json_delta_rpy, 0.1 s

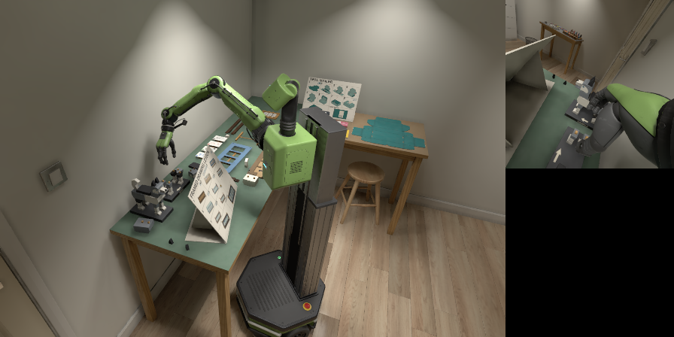R 497 -391 219, -7 15 -99, 66 75 7, 64, tips 15 8 124, 24 86 126, 6 86 125, -10 41 66. Base. Camera 596 979 1072, -31 -76 -57, -93 36 2

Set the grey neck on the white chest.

{"arm": {"position": {"x": -0.3, "y": -1.0, "z": -0.1}, "grip": 0.67}, "base": {"forward": -4.5, "left": 0.1, "turn_left": -2.3}}
